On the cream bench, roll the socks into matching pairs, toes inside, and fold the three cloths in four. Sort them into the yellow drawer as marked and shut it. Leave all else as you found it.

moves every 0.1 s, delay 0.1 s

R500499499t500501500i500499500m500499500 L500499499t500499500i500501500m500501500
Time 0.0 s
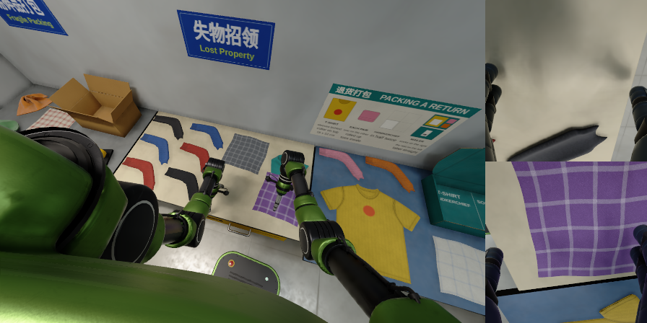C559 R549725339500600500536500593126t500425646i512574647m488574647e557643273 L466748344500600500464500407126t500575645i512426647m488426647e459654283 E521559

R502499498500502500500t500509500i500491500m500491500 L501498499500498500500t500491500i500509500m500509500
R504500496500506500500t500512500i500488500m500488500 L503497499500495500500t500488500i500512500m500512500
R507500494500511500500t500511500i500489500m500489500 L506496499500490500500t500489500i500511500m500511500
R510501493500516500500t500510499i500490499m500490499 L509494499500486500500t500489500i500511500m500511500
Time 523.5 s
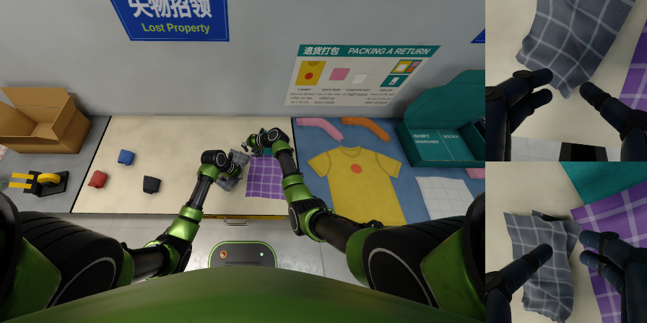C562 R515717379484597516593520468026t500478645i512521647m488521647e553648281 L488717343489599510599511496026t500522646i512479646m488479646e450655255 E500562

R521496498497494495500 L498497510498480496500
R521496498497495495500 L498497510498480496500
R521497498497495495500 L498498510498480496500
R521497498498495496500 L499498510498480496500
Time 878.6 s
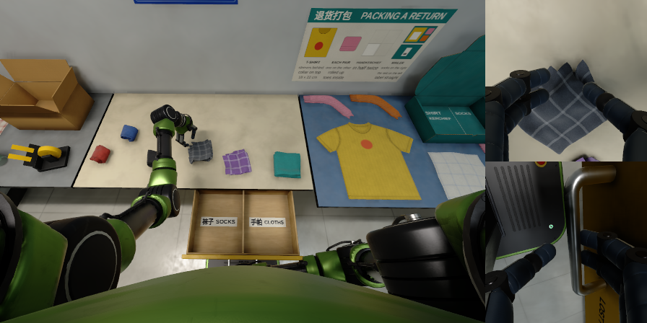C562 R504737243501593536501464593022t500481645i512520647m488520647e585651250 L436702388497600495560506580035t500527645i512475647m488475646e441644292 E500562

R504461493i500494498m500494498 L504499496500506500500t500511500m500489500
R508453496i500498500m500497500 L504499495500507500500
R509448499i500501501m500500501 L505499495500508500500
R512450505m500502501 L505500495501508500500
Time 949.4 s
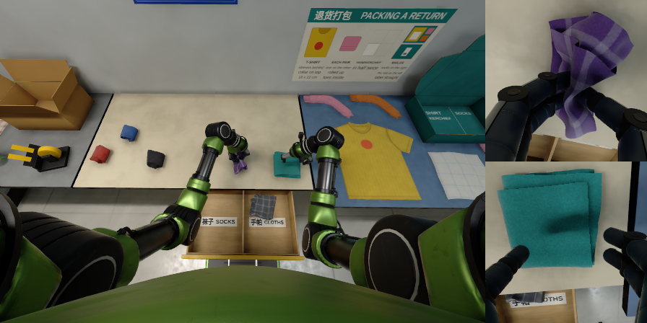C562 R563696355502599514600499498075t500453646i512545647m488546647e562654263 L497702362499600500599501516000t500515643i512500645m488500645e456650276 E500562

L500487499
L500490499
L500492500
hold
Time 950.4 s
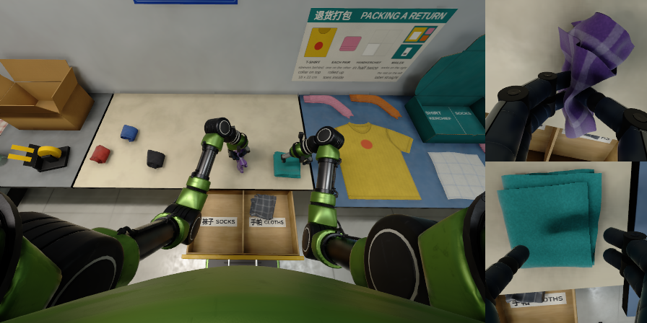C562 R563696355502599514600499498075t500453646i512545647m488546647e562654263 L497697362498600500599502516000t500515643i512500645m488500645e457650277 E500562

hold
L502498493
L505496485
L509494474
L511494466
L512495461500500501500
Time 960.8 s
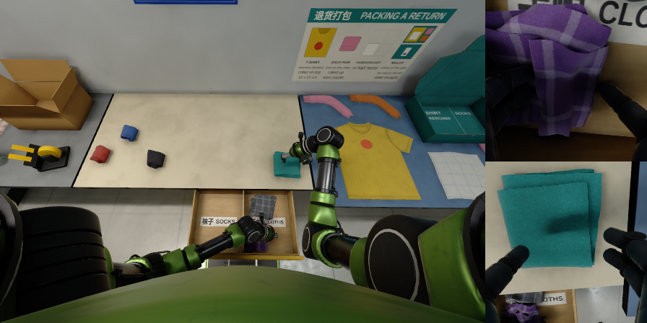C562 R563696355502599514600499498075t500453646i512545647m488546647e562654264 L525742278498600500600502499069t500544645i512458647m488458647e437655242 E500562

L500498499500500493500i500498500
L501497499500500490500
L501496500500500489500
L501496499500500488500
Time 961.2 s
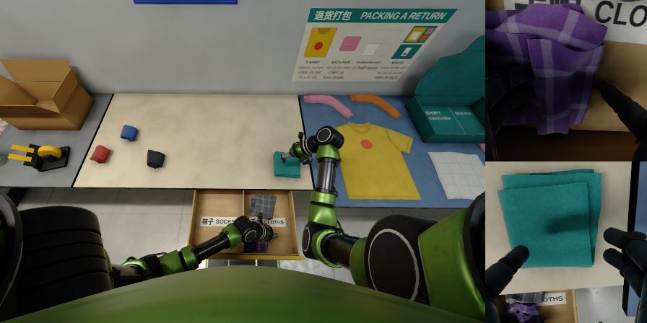C562 R563696355502599514600499498075t500453646i512545647m488546647e562654264 L525741278505600500600495499071t500544645i512456647m488456646e435654240 E500562

L501496500500499488500i500501500
L500497500501499490500
L500498500501499492500m500501500
Li500502500
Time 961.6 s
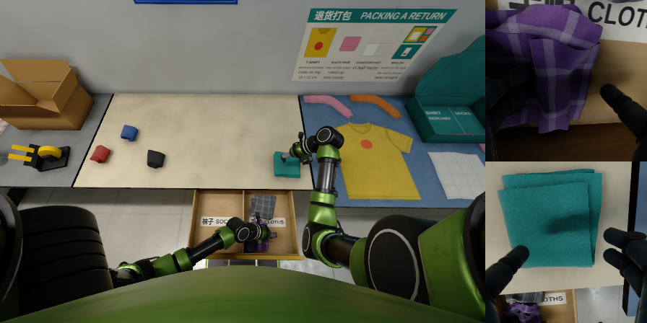C562 R563696355502599514600498498075t500453646i512545647m488546647e562654264 L526740278518598500598482500071t500544645i512456646m488456646e431653237 E500562

hold
L500500500
Lm500501501
hold
Lt500490500i500501500m500501501
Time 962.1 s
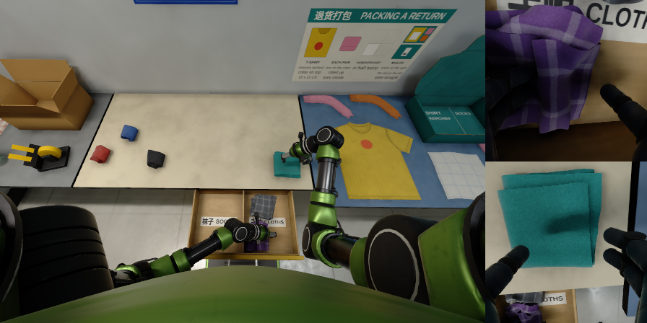C562 R563696355502599514600498498075t500453646i512545647m488546647e562654264 L526739279520598500598480500070t500544645i512457646m488456647e430653236 E500562

Lt500479500
Lt500479500
Lt500483500m500501500
hold
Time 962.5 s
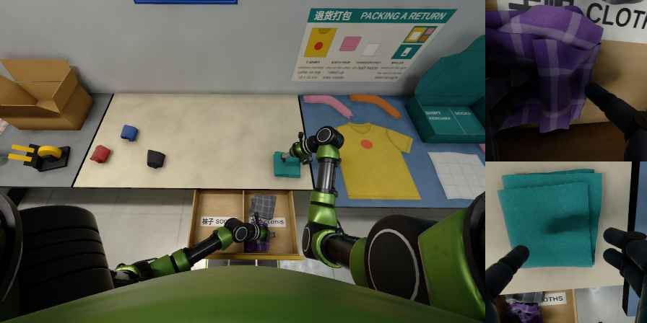C562 R563696355502599514600498498075t500453646i512545647m488546647e562654264 L526739279520598500598480500051t500525646i512457646m488457647e430653236 E500562

hold
hold
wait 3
L501501499500501502500
L502502499500501505500
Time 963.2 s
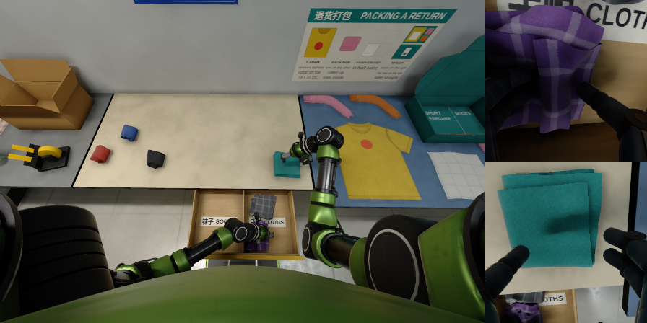C562 R563696355502599514600498498075t500453646i512545647m488546647e562654264 L526739279520598500598480500044t500519646i512457646m488457647e430653236 E500562

L502504499500501508500
L501504499500500510500
L501504499500500510500
L500504499500499509500
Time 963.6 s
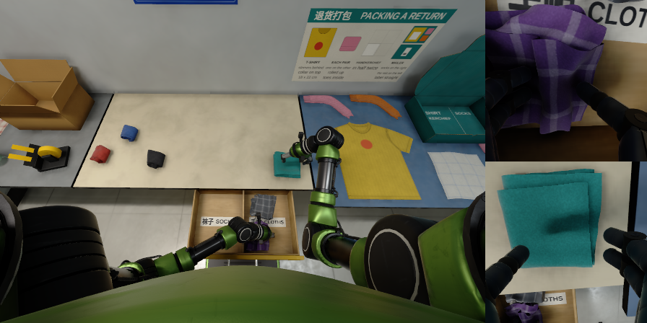C562 R563696355502599514600498498075t500453646i512545647m488546647e562654264 L526740278512599500599488499044t500519646i512458646m488458647e433654239 E500562

L500503499500499507500
L499502500500500505500
hold
hold
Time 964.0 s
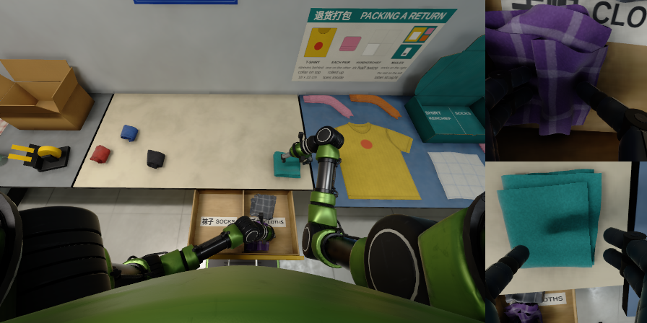C562 R563696355502599514600499498075t500453646i512545647m488546647e562654264 L526741278502600500600498500043t500519646i512458646m488458647e436654241 E500562

L500500499501500500500
hold
hold
hold
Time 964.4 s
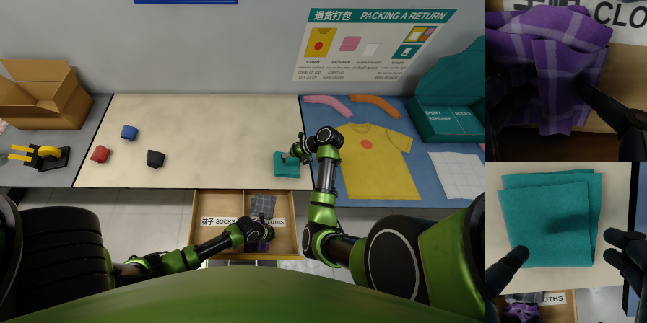C562 R563696355502599514600498498075t500453646i512545647m488546647e562654264 L526741278501600500600499500043t500519646i512458646m488458647e436654241 E500562

Lt500512500
Lt500523501
Lt500524500
Lt500520499
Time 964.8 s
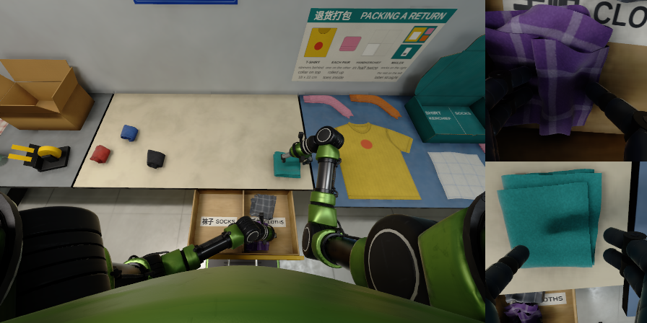C562 R563696355502599514600499498075t500453646i512545647m488546647e562654264 L526741278501600500600499500058t500533646i512458646m488458647e436654241 E500562

hold
hold
hold
hold
hold
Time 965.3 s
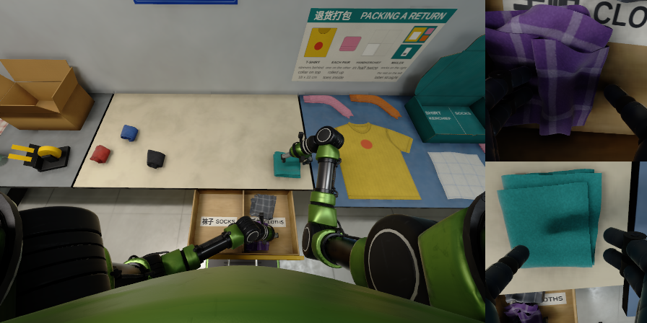C562 R563696355502599514600499498075t500453646i512545647m488546647e562654264 L526741278501600500600499500073t500548645i512458646m488458647e436654241 E500562

L499499499500500497500
L499498499500500493500
L499497499500500490500
L498497499500500489500
L499497500500500490500
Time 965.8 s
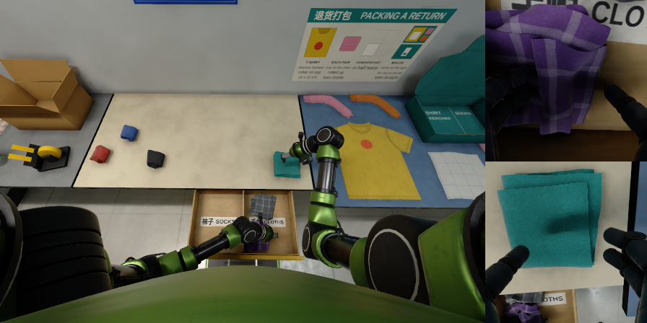C562 R563696355502599514600499498075t500453646i512545647m488546647e562654264 L526741278507600500600493499073t500548645i512458646m488458647e434654239 E500562

L499498500500499492500
hold
hold
hold
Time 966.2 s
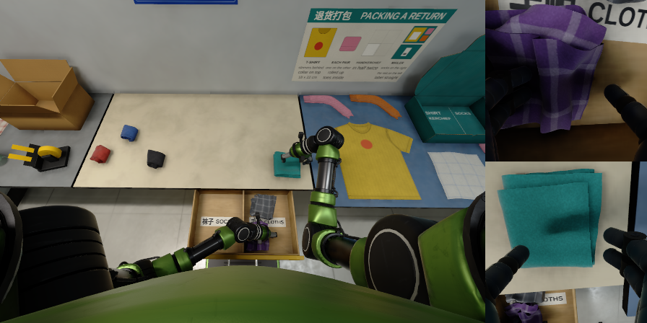C562 R563696355502599514600498498075t500453646i512545647m488546647e562654264 L526740278517599500599483500073t500548645i512458646m488457647e431653237 E500562

hold
hold
Lt500479500
Lt500478501
Lt500479500
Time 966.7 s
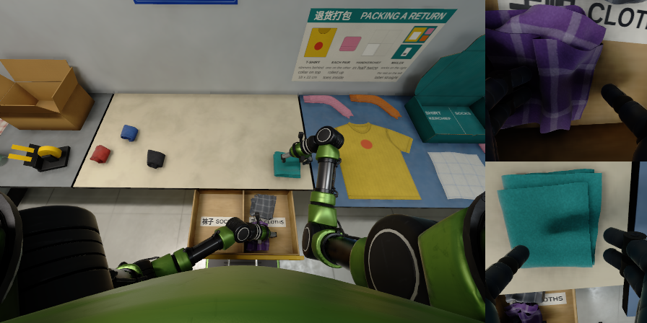C562 R563696355502599514600498498075t500453646i512545647m488546647e562654264 L526740279517599500599483500065t500539646i512458646m488457647e431653237 E500562

Lt500483499
hold
Lt500493500
hold
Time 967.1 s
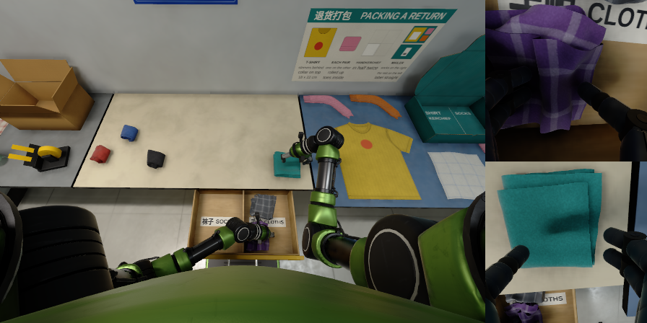C562 R563696355502599514600498498075t500453646i512545647m488546647e562654264 L526740279517599500599483500044t500519645i512458646m488457647e431653237 E500562

hold
hold
L501502499500501503500
L501503499500501507500
L502504499500501510500
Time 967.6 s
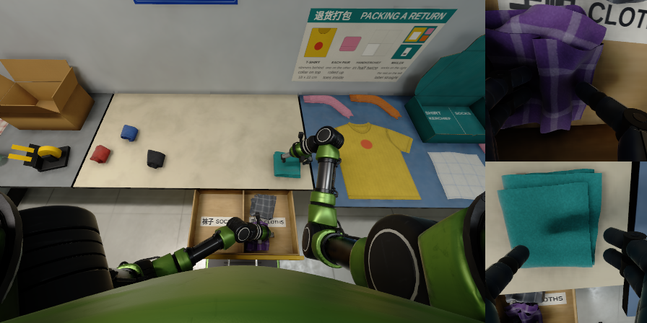C562 R563696355502599514600498498075t500453646i512545647m488546647e562654264 L526740278515599500599485500043t500518646i512458646m488457647e432653237 E500562

L501505499500500511500
L501504499501500511500
L500504499501500509500
L500503499500500507500
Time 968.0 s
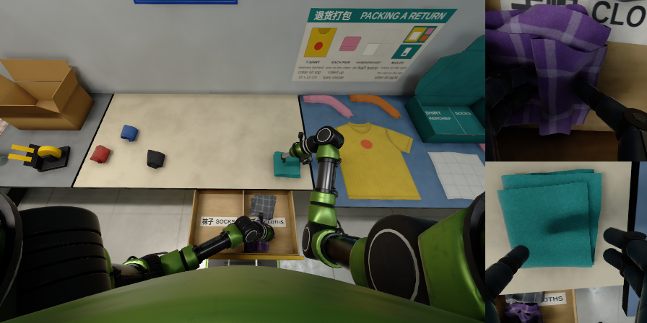C562 R563696355502599514600499498075t500453646i512545647m488546647e562654264 L526741278502600500600498499042t500518646i512458646m488458647e435654241 E500562

L500502500500499505500
hold
hold
hold
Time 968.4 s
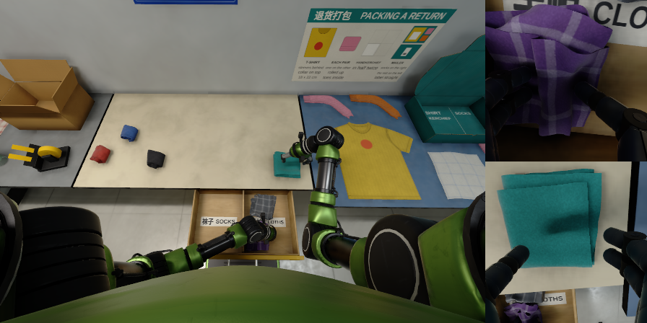C562 R563696355502599514600498498075t500453646i512545647m488546647e562654264 L526742279497600500600503500042t500517645i512458646m488458647e438655242 E500562

hold
L498502499500500499500
L498502499500500498500
hold
L498501499500500499500
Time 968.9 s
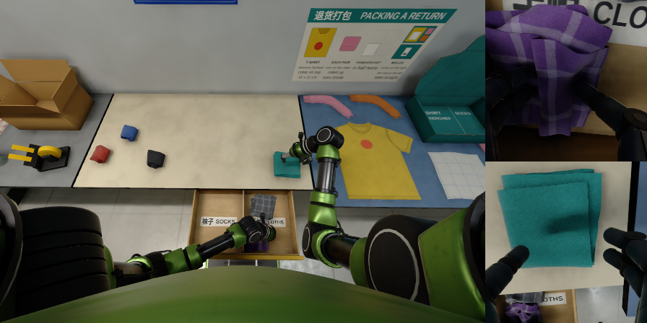C562 R563696355502599514600499498075t500453646i512545647m488546647e562654264 L526742278498600500600502500042t500517645i512458646m488458647e438655242 E500562

hold
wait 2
Lt500520500
Lt500523501
Lt500524501
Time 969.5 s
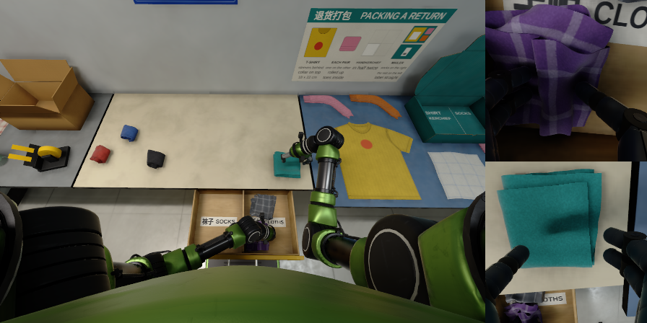C562 R563696355502599514600499498075t500453646i512545647m488546647e562654264 L526742278499600500600501500044t500519645i512458646m488458647e437655242 E500562

Lt500520500
hold
hold
Lt500506500
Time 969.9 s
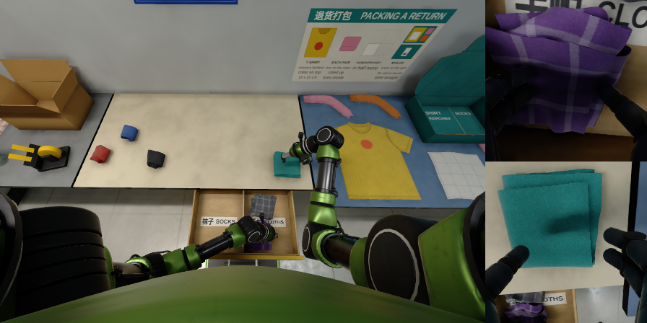C562 R563696355502599514600498498075t500453646i512545647m488546647e562654264 L526742278499600500600501500067t500543646i512458646m488459647e437655242 E500562

hold
hold
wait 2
L500499499
L500496499
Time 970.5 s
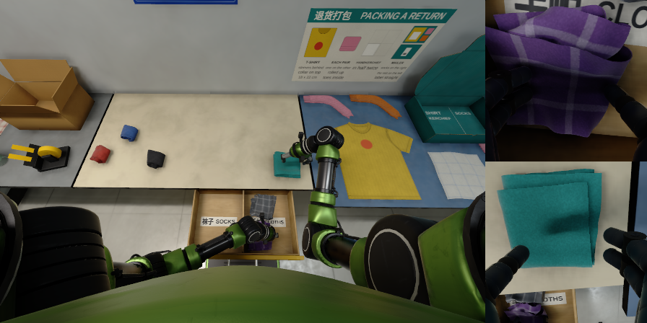C562 R563696355502599514600498498075t500453646i512545647m488546647e562654264 L526742278498600500600502500072t500548646i512458646m488458647e437655242 E500562

L500493499
L500489500
L500486500500500499500
L499483501
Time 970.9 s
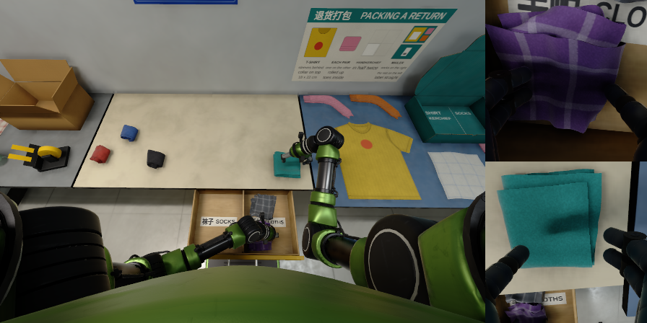C562 R563696355502599514600499498075t500453646i512545647m488546647e562654264 L526739278499600500600501500073t500548646i512458646m488458647e436655241 E500562

L499481501
L499485501
hold
hold
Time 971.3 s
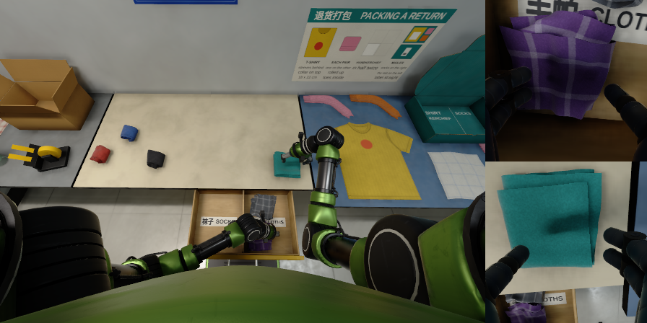C562 R563696355502599514600499498075t500453646i512545647m488546647e562654264 L525733279499600500600501500073t500548646i512458646m488458647e435654240 E500562

hold
R499500500t500505500i500495500m500495500 L500490500t500504500i500491501m500491500
R498501501499500500500t500510500 L499479501t500512500i500483501m500483500
R497502502498500500500t500505500i500495500m500495500 L497464503t500515500i500480500m500481500
R497502502t500504500i500495500m500495500 L494455505
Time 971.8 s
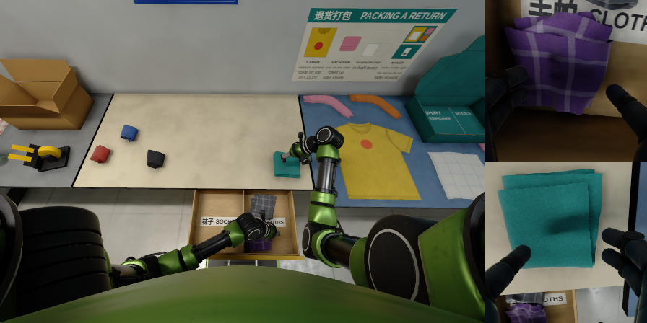C562 R563696355502599514600499498068t500457646i512542647m488543647e562654264 L525730279499600500600501500084t500552646i512451647m488451647e434654240 E500562

R497502502498500500500t500503500i500495500m500495500 L488450508i500493499m500493499
R497502502t500503499i500498500m500498500 L481451510
R497502503498500500500t500510498i500494499m500494499 L474453513
R497502503t500504499i500497500m500497500 L469457516
